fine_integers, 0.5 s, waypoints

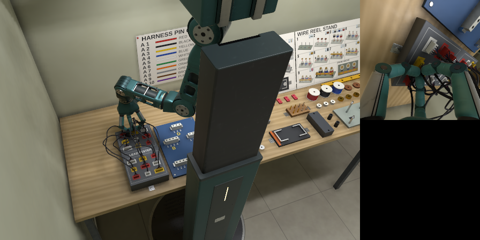R 275 224 843, -41 0 -91, -91 3 41, 5, tips 0 -9 135, 11 6 136, -10 6 135. Base. Camera -630 386 1924, 61 -26 -75, -38 -93 2
27519,22419,84323,19544,-20156,-4120,493,0,-850,13505,1063,614,13572,-997,575,13544,0,0,0

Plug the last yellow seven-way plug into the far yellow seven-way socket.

27591,22409,84380,19513,-20156,-4103,2379,0,-1958,13662,1929,1083,13636,-1712,984,13649,4,-2,0
